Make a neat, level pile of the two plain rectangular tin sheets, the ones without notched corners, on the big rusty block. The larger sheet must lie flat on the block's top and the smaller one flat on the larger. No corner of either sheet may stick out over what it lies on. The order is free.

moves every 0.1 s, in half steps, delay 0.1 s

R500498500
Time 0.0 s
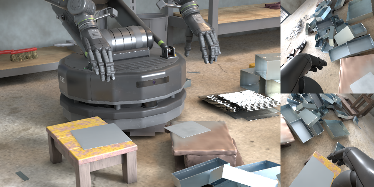C518 R468589584500600500549500413096t515488623i521606624m504606625r487607622l472604602e393514646 L544583606500600500452500587096t515512623i521394624m504394625r487393622l472396602e552533705

R501504502e513510523 L498504501e455506508
R500512503e533526551 L498512501e394512515
R500514503e546532563 L500514503e361508511
R502504499e542524553 L503506500e375496500
Re527510530 Le424490494
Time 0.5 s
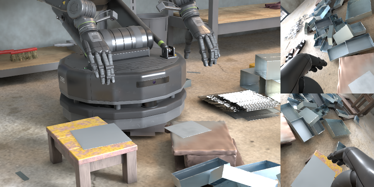C518 R468591585500600501548500412096t515488623i521606624m504606625r487607622l472604602e398518654 L544585607500600500452499588096t515512623i521394624m504394625r487393622l472396602e535535707

hold
hold
R500500500
R500498500
Rt517509502i501507497m500503500r500501500
Rt548539497i502520490m500516497r499508497l499502499
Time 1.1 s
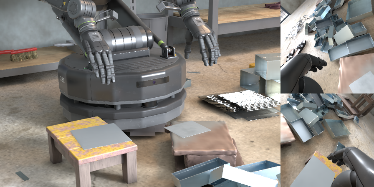C518 R468591585500600500548500413096t515488623i521606624m504606625r487607622l472604602e402520658 L544585607500600500452500588096t515512623i521394624m504394625r487393622l472396602e526533706

Rt559569479i504529482m500529491r498521491l496506496
Rt536587459i505530476m500537482r497525486l492512490
Rt497577456m501529481r496526482l491514488
Rt480547472l492513487
Rt482521488m500506493r498509491
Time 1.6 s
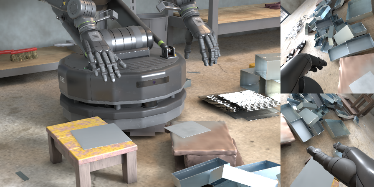C518 R468590585500600500548500413047t576581588i526639603m504647609r484635607l465614595e402520658 L544585607500600500452500588096t515512623i521394624m504394625r487393622l472396602e526533706

Rt491508494r499504495
Rt494504498l499502497
Rl500501499 Lt517491502i501493497m500497500
Rl500501498 Lt548461497i502480490m500484497r499493498l499498499
Rl500501499 Lt559431479i504471482m500471491r498479491l496494496
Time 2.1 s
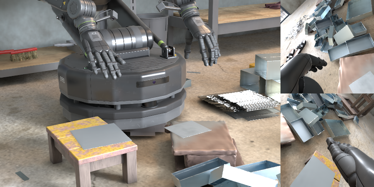C518 R468591585500600500548500413028t556604574i527640601m504653602r482645597l460621587e402520658 L544585607500600500452500587096t519510624i521393624m504393625r487393622l472396602e526533706

Lt536413459i505470476m500463482r497474486l492488490
Rl500502498 Lt497423456m500471481r496474481l491486488
Rl500501499 Lt480453472l492487487
Rl500501499 Lt482479488m501494493r498491491
Ri500503496 Lt491492495r499495496
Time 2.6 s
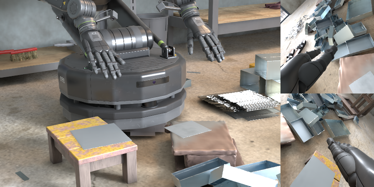C518 R468591585500600500548500413028t556604575i527640601m504653602r482645597l460623586e402520658 L544585606500600500452500587035t567405579i526360602m504349605r483360602l462381590e526533706

R502502499 L501500502500502500500t494496498l499498497
R499514493501502502500l500500499 L504514505503510500500r500499499l500500499e534506504
R499530486504506502500 L505532509508522501500e578514504
R496562473508514504500 L511568520517544499500l500498497e624514501
R494590461511520504500l499500500 L515598532521564501500r500501500e642506495
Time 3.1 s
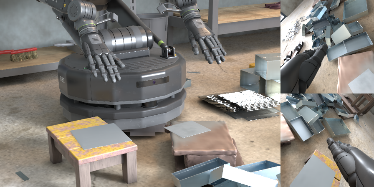C518 R468594583500600501547501412028t556604575i526640601m504653602r482645597l461622587e403521656 L545588607500600503458498591028t556396575i527360601m505347602r482357600l461380589e533535707

R495606453512524506500l500500499 L520616538520576502500i500497496r500501500e642496486
R495610453512524506500 L520620541517582505500r500497496l499498497
R496600463508520504500 L519622543509584505500
R496582473505514503500l500500499 L519618543503580508500
R497554487l499503496 L518608539498566507500
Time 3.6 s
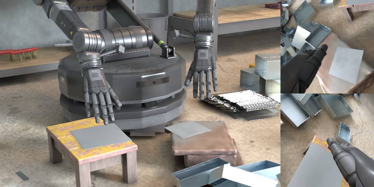C518 R466620573497599512529513405028t556604575i526640601m504653602r482645597l461619590e419532646 L549616617507598516523483596028t555396575i526360601m505347602r483359602l460380588e568534702

R501528494l499504495e511506481 L515592529495550507500
R500512500e500500490 L509566518494530505500
L508540507497514502500
R498498501500502500500 L501518502
hold
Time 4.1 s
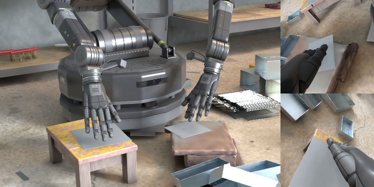C518 R466628571496599513526514405028t556604575i526640601m504653602r482645597l461620589e423534641 L552637623509599512558486580028t555396575i526360601m505347602r483358602l460380589e580530687

hold
hold
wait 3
R500496500
hold
hold
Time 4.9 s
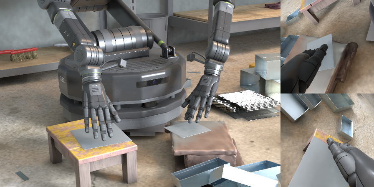C518 R466628571496599514525514404028t556604575i526640601m504653602r482645597l461620589e424534642 L552638623508599512559486580028t555396575i526360601m505347602r483358602l460380589e579530686

hold
R498508501 L500510500
R498518501 L497522500
R500524500 L498528501
R500522500 L501526502
R500518503 L505520503
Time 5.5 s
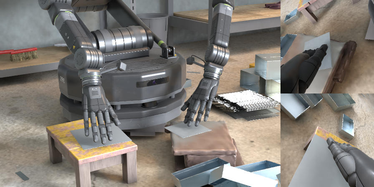C518 R466631571496599514526514404028t556604575i526640601m504653602r482645597l461620589e425535640 L552642624508599512559486580028t555396575i526360601m505347602r483358602l460380589e577531683

R499512506 L504514505m499501502
Rm500499501 L505510506m499501502r499497496
R498504504i501503496 Li501497496r499497495
Ri501503495 L504508505i501497495m499503504r499497495
R500502503i501503495m500498503 Li501497495
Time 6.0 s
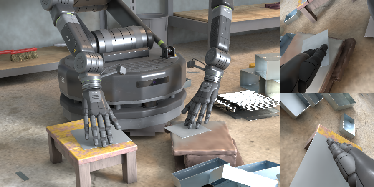C518 R465634571497599512526513404029t556604575i526641600m504654600r482645597l461620589e427535640 L552644624507599510559488580030t555396575i526359600m505344599r483357600l460380589e576531681

Ri500503495m500498503 Li501497495m499503504r499498495
Ri500503495 Li501497495m499503503
R499502511i500503495m500497504 L500506503i500497495m499503504r500499498
R496502521i501503494 L494506502i500498496m499504504r501500501
R493502533i500500499 L488506504i500499498m500505506r501501503
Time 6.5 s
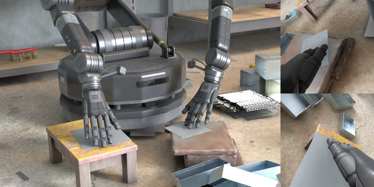C518 R465634572497599512526513404030t556604575i526643598m504655600r482645597l461620588e427535641 L552645624507599510559488580031t555396575i527357598m504343598r482355595l460380589e576532681

R490500542 L484506505i500500499r500501501
R489500547i500501499 L481506508m502507508
R489502550i500502497 L481506508i501498497m503507508
R490502549 L482506509m503508508
R489502550 L482506509m504508508
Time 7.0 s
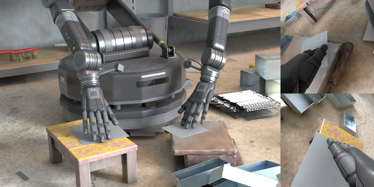C518 R463634581497599512526513404030t556604575i526642599m504655600r482645597l461621588e425533649 L548645625507599509558488581029t555396575i526359600m502345600r482355597l460380588e575532682

R489502547m500496505 L485508510i501496495
R489502547i501502497 L489508509i500497496m505507508
R490502539i501502496 L493508508m505508508
R492502529i501502496m500495505 Li500498497m506508508
R497502515i501502495 Lm506507508
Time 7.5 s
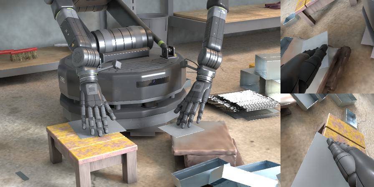C518 R461634592497599512526513404030t556604575i527642599m504656600r482645597l461621588e424531658 L545644625507599509558489581029t555396575i527358599m503346601r482355597l460379588e573533684

Lm505508509
R499502506i500501497m500493507 Lm505508508
Ri499500501 Lm504507508
R499500506i499498503 Lm504507507
R500494503i500499502m501493507 L498504504
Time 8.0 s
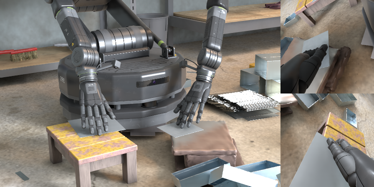C518 R460634593497599512526512404030t556604575i527644595m504654601r482645597l461621588e424530659 L545644625507599509558489581029t555396575i526358600m504347602r482355597l460379588e573533684

R500486500 L496496501
R502462499e467488501 L496480501
R502442499e449480500 L497464500m503505505
R500438497m499503497e443478496 L502454499m500501501
R500450500m499506495e453482492 L502456499m497495495
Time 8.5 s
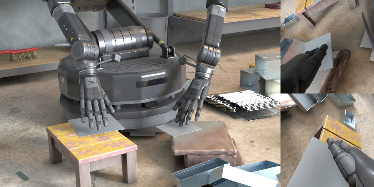C518 R460627593496599513525514404026t556604575i527643597m505647608r482645597l461621588e418528660 L544640625508599511559487580026t555396575i526358600m508353608r482355597l460379588e574533688

R501472502e471490492 L500474500m496494494
Ll500498497
Rm500500499 Lm499498498
hold
hold
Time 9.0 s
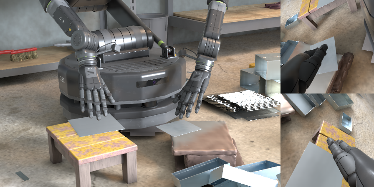C518 R460620593496599514525514404029t556604575i527643597m504653603r482645597l461621588e412526659 L544634625508599511559486580029t555396575i526358600m504347603r482355597l461379588e576532692

hold
hold
R500500500
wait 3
Rt503498501i500499502m500500501l500499500
Rt519481511i499491510m501494506r501491509
Rt521453529i498478519m501479516r502454523l502481512
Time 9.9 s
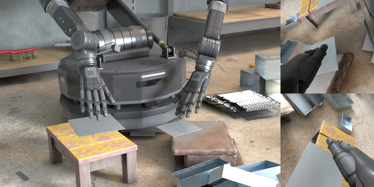C518 R460621593496599514526514404031t558602575i527643598m504653602r482645598l461619590e412526659 L544634625508599511559486580029t555396575i526358600m504347602r482355597l461379588e576532692

Rt499425543i497469522m502469519r506411506l510441509
Rt456412538i498478514m501465514r507412465l516424481 L501500502
Rt446431521m501474508r505447450l513446459
Rt457464505i500492504l510481465
Rt482482497l505498486
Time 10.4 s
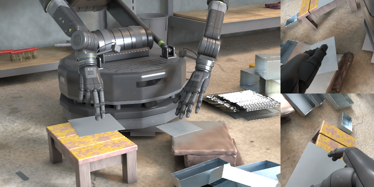C518 R460621593496599514525514404096t530499626i524611622m506609625r490541575l477539570e412526659 L544635625508599511559486580029t555396575i526358600m504347602r482355597l461379588e576532692

Rt490492498i500496502r500500494l501500494
hold
R500494500t497507501i500491502m500494500 L504496505
R500484500500498500500t499512501i500488501m500488500 L510488513
R504472502499488506500t500514501i500489500m500488500 L521474529
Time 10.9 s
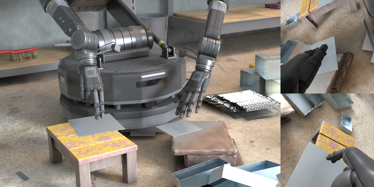C518 R461620593497599514526514404093t515493624i524599626m506603625r490540566l478539560e412526659 L545634626508599511559486580029t555396575i526358600m504347602r482355597l461379588e576532692

R512466503500472513500t500511500m500488500 L535456547
R525468503499452521500t500510500i500493499m500488500 L547444562
R532480502500436528500t500511500i500489500m500488500 L552440568
R535490505498424532500t500512500i500488500m500488500 L553438570
R536492507498420532500t500510500i500488500m500488500 L553438570
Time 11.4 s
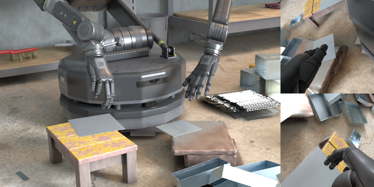C518 R465613594476597507557520420056t515512625i524584625m506583625r490540566l478539560e406525651 L555622639508599511559486580029t555396575i526358600m504347602r482355597l461379588e587524707

R535492508498418532500t500509500i500488500m500488500 L553438570
R535492508498418530500t500509500i500488500m500488500 L553438570
R532494508498418527500t500509500i500495500m500494500 L552438568
R532494508497416525500t500504500i500495500m500496500 L552438568
R530494509496416524500i500498500 L543450558
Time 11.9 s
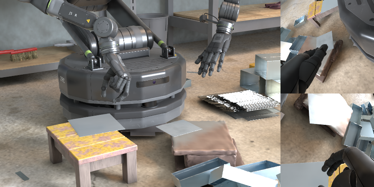C518 R473612594455586477589539476026t515526625i524568625m506567626r490540566l478539560e405527631 L569605657508599511559486580029t555396575i527358600m504347602r482355597l461379588e601505722

R529494510495418522500t500505498i500495499m500496499r500500499l501500499 L530466540
R527492509495416519500t500502500i500499500m500500499r500501500 L516482520
R526492507494416518500m500501500r500501500 L506492508
R525494506492414516500r500500501
R526496507492416516500
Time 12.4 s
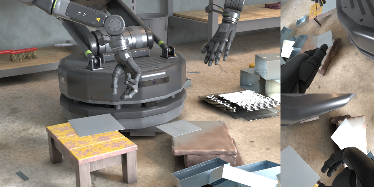C518 R481610595471576442574556537022t515529625i524565625m506565625r490541566l479539559e408526616 L574599664508599511559486580029t555396575i526358600m504347602r482355597l461379588e608492726

R524502504493416513500
R524510504492414512500
R521518504490414510500
R522520503490414510500
R521522501491414507500
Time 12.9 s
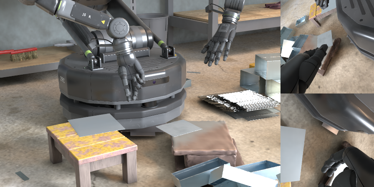C518 R488612596514570430523567571022t515528625i524565626m506566625r490540567l479539559e413524603 L574599664508599511559486580029t555396575i526358600m504347602r482355597l461379588e608492726

R523522500489414506500
R522522498490414503500
R525520496488414502500
R523520494487414500500e542480446
R525522496486414498500
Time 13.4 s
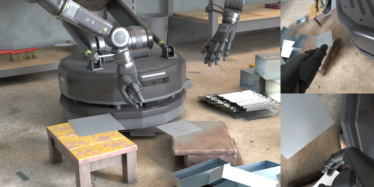C518 R496618596559564451467574558022t515528625i524565626m506566625r490540567l479539559e420521591 L574599664508599511559486580029t555396575i526358600m504347602r482355597l461379588e608492726

R526522494485414497500
R526522494486414496500
R529522492485414494500
R529522492484416492500
R527528496485424491500
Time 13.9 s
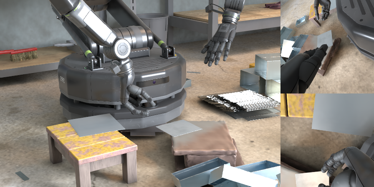C518 R504624597582557500443581510022t515528625i524565626m506566625r490540567l479539559e434516579 L574599664508599511559486580029t555396575i526358600m504347602r482355597l461379588e607492726

R523536497489438493500
R517548499492460496500
R513558500496482498500
R507562505
R508556504500500500500
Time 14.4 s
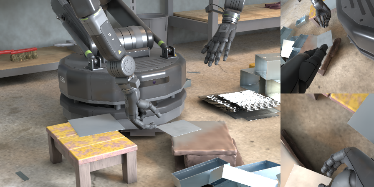C518 R509636597579554528449584483022t515528625i524565626m506566625r490540567l479539559e452517579 L574599664508599512559486580029t555396575i526358600m504347602r482355597l461379588e607492726

R504542502498500501500
R504526502
R501512502
hold
hold
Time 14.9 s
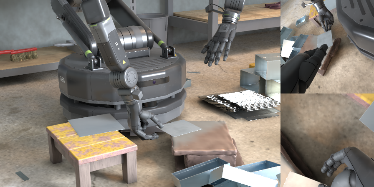C518 R510644598579554528449584482022t515528625i524565626m506566625r490540567l479539559e460524588 L574599664508599511559486580029t555396575i526358600m504347602r482355597l461379588e607492726

hold
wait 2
R506498501500500497500
R512498503502500493500
R521500507503500490500
R526500510504500489500
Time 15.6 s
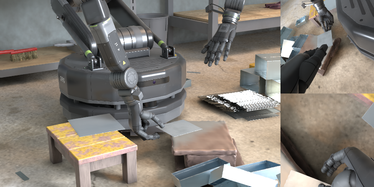C518 R511644598581552528451585483022t515528625i524565626m506566625r490540567l479539559e460524589 L574599664508599512559486580029t555396575i526358600m504347602r482355597l461379588e607492726

R523500510504500489500
R518498506503500490500
hold
hold
hold
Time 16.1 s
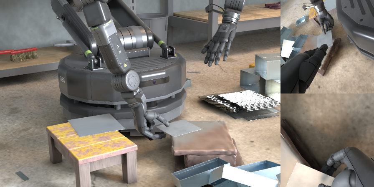C518 R516644600584546529457589485022t515528625i524565626m506566625r490540567l479539559e460527594 L574599664508599511559486580029t555396575i526358600m504347602r482355597l461379588e607492726

R500500500
hold
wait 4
R503496500
hold
hold
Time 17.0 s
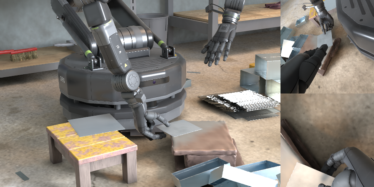C518 R516644600584546529457589485022t515528625i524565626m506566625r490540567l479539559e460527594 L574599664508599511559486580029t555396575i526358600m504347602r482355597l461379588e607492726

hold
Rt500507500i500494500m500495500
hold
Rt500507500i500494500m500495500
Rt500506500i500494500m500495500
Rt500506500i500494500m500495500
Rt500506500i500494500m500495500
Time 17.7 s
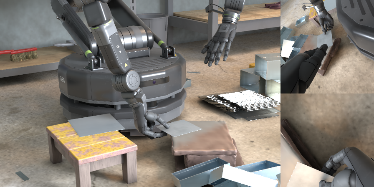C518 R516644600584546529457589485007t515537625i524558626m506559626r490540567l479539559e461527594 L574599664508599511559486580029t555396575i526358600m504347602r482355597l461379588e607492726

Rt500501499i500494499m500494499
Ri500498499m500495500
Rt501512496i498494498m500497498r500500499
Rt502523491i497492496m499495496r500500497l500500498
Rt503530487i496487495m499491494l500500497
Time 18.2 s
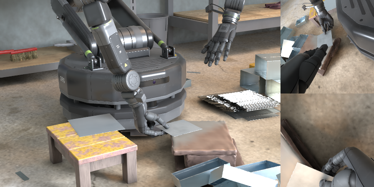C518 R516644600584546529457589485000t515538625i524553626m506553626r490540566l479539559e461527594 L574599664508599512559486580029t555396575i526358600m504347602r482355597l461379588e607492726

Rt503527488i497487494m499490494r500500497
Ri497486494r500500497l501501497
Rt503525489r500500497
Rr500500497l501501498
Rr500500497l500500498
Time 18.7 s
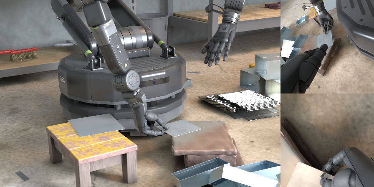C518 R516644600584545529457589485000t515541624i524553626m506554625r490540561l479540555e460527594 L574599664508599511559486580029t555396575i526358600m504347602r482355597l461379588e607492726

hold
R497496500r500501497l500500498
R497490500
R500476500
R500454500502498496500m499489494r499501499l500501499
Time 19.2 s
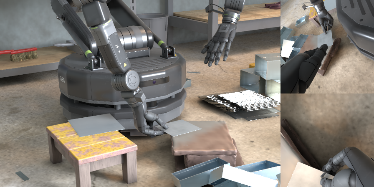C518 R516643600584545529457589485000t515542624i524553626m506554625r491541557l479540552e459526593 L574599664508599511559486580029t555396575i526358600m504347602r482355597l461379588e607492726

R500432500504500492500
R499418498503502488500
R499422498503508490500r500502499l500501500
R495438494502520496500
R494458492501534504500e443496502
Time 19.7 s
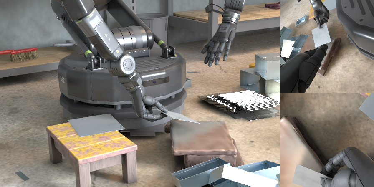C518 R516627599587540528462592488000t515541624i524552625m506553624r490542556l478541551e444519581 L574599664508599511559486580029t555396575i526358600m504347602r482355597l461379588e607492726

R488478492500544510500
R489488486499552511500
R484492487496556511500
R487492487493556508500
R487492487494556505500
